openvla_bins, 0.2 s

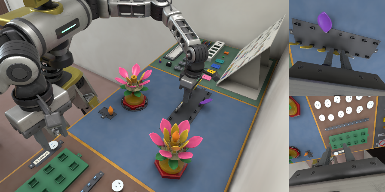R -213 100 482, -1 75 66, -57 54 -62, 38. L 180 6 855, -3 75 67, -57 54 -63, 23. Base. Camera 633, 1 -75 -66

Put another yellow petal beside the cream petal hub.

128 128 128 128 128 128 89 128 129 129 128 128 128 36 128 128 128
